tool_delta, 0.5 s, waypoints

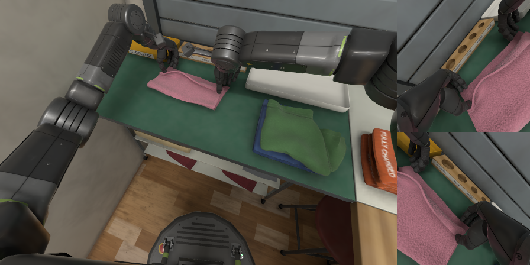R 71 433 454, -1 100 -5, 23 5 97, 33, tips 15 21 124, 21 69 125, 4 69 125, -12 69 122, -28 70 109. L -119 433 552, -3 100 -4, -66 -5 -75, 29, tips 15 -24 125, 21 -68 125, 4 -68 125, -12 -69 122, -28 -71 109. Base. Head 5 50. Camera 1257, -1 86 52, 100 1 0

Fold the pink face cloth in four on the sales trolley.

R499506502495500498494t500505500i500500500m500499500r500500500l500500500 L499496500506499502499t500500500i500500500m500500500r500500500l500500500 B500500500 E500500
